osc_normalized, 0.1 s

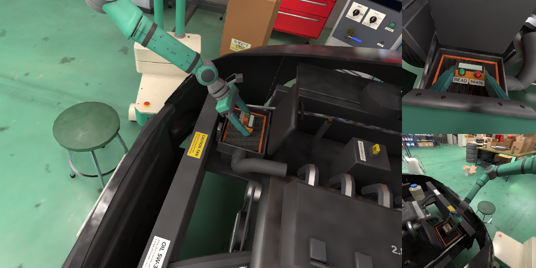R 556 386 645, 19 68 -71, 96 -27 0, 79. Camera 1214 136 1379, -63 7 -77, 0 100 9

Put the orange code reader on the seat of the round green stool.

[0.001, -0.004, 0.018, 0.000, 0.000, 0.000, -0.03]
